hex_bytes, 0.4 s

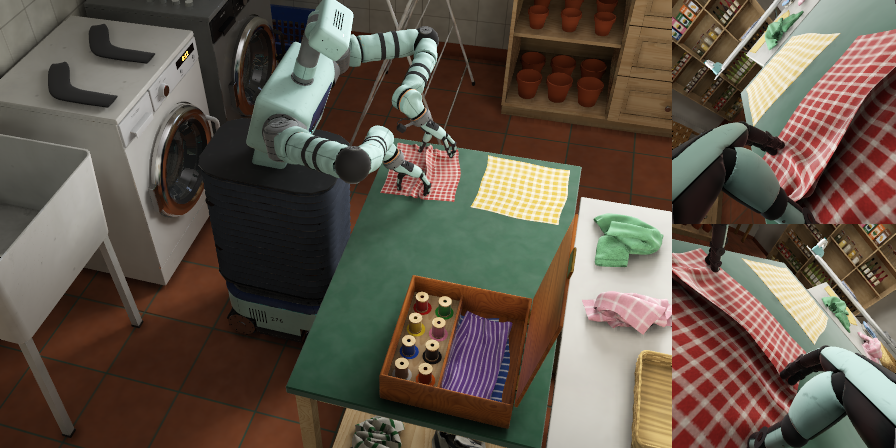R 151 1537 1731, 2 100 1, 97 -1 -26, 66, tips 13 0 105, 17 77 106, 4 80 105. L 238 1539 1903, 2 100 -1, -95 2 30, 81, tips 12 11 103, 18 -88 105, 3 -90 105. Base. Camera 1550, -4 69 72, 100 5 0

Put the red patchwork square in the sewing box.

7FC8257D07F67ED897DD3815A017AB8006AE7DB8037397EA7F980479E8008008003FB7F57648047FF8AC8188018BD804800800800
